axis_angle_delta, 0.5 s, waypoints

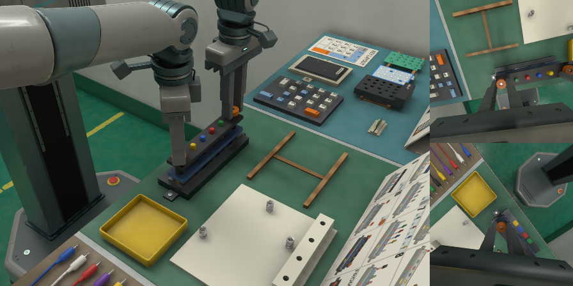R 505 -94 95, 0 0 -100, -65 76 0, 25. L 512 90 94, 0 0 -100, -11 -99 0, 26. Base. Camera 904 -568 622, -43 65 -63, 83 56 0

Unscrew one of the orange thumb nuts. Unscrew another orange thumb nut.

right position: -0.1 0.0 0.0; rotation: 0.01 0.00 1.00 73.7; gripper: 0.0
left position: 0.0 0.1 0.0; rotation: 0.00 0.00 1.00 73.7; gripper: 0.0
base: 0.0 0.0 0.0
